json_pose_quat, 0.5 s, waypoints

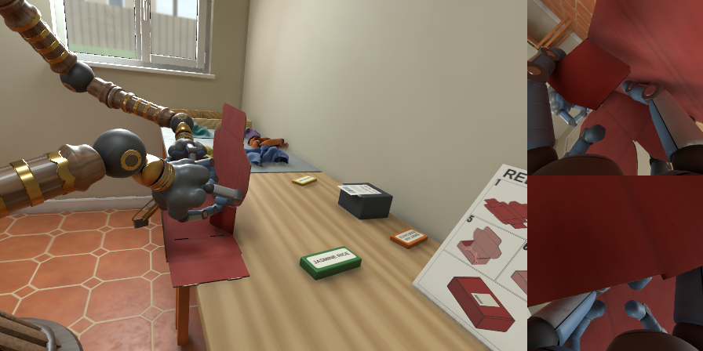R 641 -105 69, 69 42 -58, 23 63 74, 13, tips 0 2 177, 34 0 132, 0 35 132, -34 0 132. L 609 103 45, 3 -87 -50, 0 50 -87, 44, tips 0 29 186, 105 -4 178, 0 -34 132, -78 -2 179. Base. Camera 494 -756 380, 35 88 -31, 94 -34 10
{"right": {"position": [0.641, -0.105, 0.069], "rotation": [0.303, 0.260, 0.851, 0.342], "gripper": 0.013, "thumb": [0.000, 0.002, 0.177], "index": [0.034, 0.000, 0.132], "middle": [0.000, 0.035, 0.132], "ring": [-0.034, 0.000, 0.132]}, "left": {"position": [0.609, 0.103, 0.045], "rotation": [0.013, -0.010, 0.866, -0.500], "gripper": 0.044, "thumb": [0.000, 0.029, 0.186], "index": [0.105, -0.004, 0.178], "middle": [0.000, -0.034, 0.132], "ring": [-0.078, -0.002, 0.179]}, "base": [0.000, 0.000, 0.000]}

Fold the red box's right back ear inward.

{"right": {"position": [0.656, -0.088, 0.069], "rotation": [0.412, 0.300, 0.830, 0.225], "gripper": 0.014, "thumb": [0.000, 0.001, 0.179], "index": [0.035, 0.000, 0.132]}, "left": {"position": [0.609, 0.102, 0.044], "rotation": [0.012, -0.009, 0.866, -0.499], "gripper": 0.053, "thumb": [0.000, 0.037, 0.188], "index": [0.097, -0.005, 0.180], "middle": [0.000, -0.034, 0.133], "ring": [-0.070, -0.004, 0.178]}}
